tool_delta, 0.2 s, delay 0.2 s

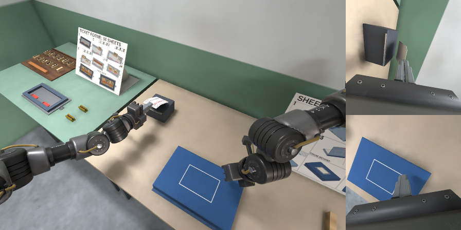R 197 583 247, -15 94 31, 98 10 18, 0. L -107 554 556, 53 18 83, 9 -98 15, 0. Base. Head 0 48. Camera 1511, 0 74 67, 100 0 0

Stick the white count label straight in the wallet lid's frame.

R500500500 L434494470501463508499 B500500500
